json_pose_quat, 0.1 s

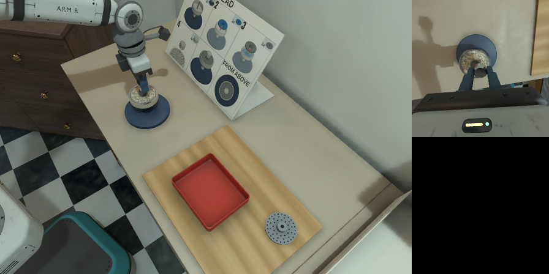R 614 -85 140, 1 0 -100, -40 -92 0, 28. Camera 279 -572 709, 44 33 -83, 61 -79 1
{"arm": {"position": [0.614, -0.085, 0.140], "rotation": [0.000, -0.979, 0.206, -0.004], "gripper": 0.028}}

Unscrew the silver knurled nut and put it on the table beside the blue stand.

{"arm": {"position": [0.604, -0.129, 0.140], "rotation": [0.000, -0.965, 0.263, -0.003], "gripper": 0.000}}
